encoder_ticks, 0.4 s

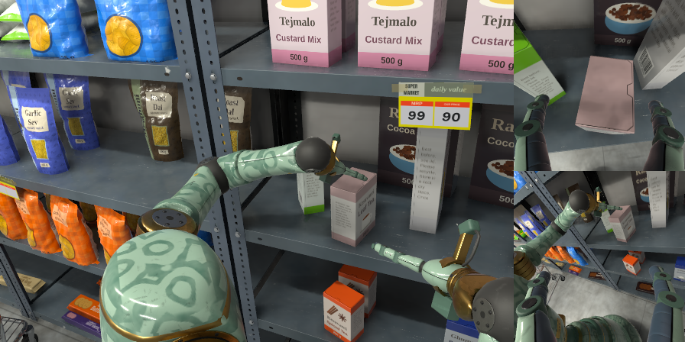R joints 66 48 -17 118 119 -76 97, 345 -89 304, 9 93 -35, 90 -23 -37, 83, tips 0 -50 96, 0 49 97. L joints 76 64 -53 118 -141 103 -17, 458 315 183, 60 47 -64, 60 -80 -2, 83, tips 0 50 96, 0 -49 97. Torso joints 309. Camera 53 -456 697, 23 84 -49, 94 -32 -10
2798,2594,1858,3388,3399,1179,3152,83,0,-50,96,0,49,97,2916,2773,1444,3392,445,3216,1849,83,0,50,96,0,-49,97,309

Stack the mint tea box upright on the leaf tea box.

2798,2594,1858,3389,3399,1179,3153,83,0,-49,96,0,49,97,2904,2785,1392,3385,261,3240,1900,83,0,49,96,0,-49,97,309
